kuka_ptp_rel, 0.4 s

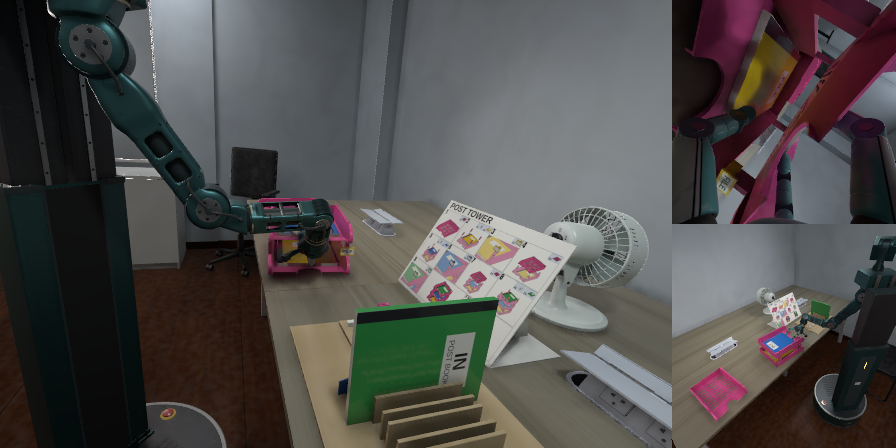R joints -48 25 66 31 -85 -79, 260 487 853, -56 77 -31, -18 25 95, 76, tips 0 -46 153, 40 23 153, -40 23 152. Torso joints 679. Base. Camera 783 -418 1211, -42 87 -27, 89 45 7

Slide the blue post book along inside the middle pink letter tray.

PTP_REL {A1 -0.15, A2 0.06, A3 -0.08, A4 -0.02, A5 0.09, A6 0.12}
GRIP(75.5)
SET_index({index_x 0.1, index_y -0.5, index_z -1.1})
SET_middle({middle_x 0.2, middle_y -0.1, middle_z 2.1})
